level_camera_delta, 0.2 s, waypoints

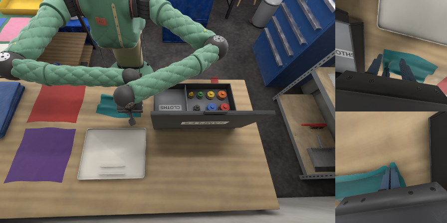R -145 811 445, 0 100 0, 100 0 -7, 2. L -141 743 333, 0 99 12, -100 0 -3, 48. Base. Camera 825, 4 91 42, 100 -4 0

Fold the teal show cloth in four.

R500502500498499500498 L500502500 B500500500
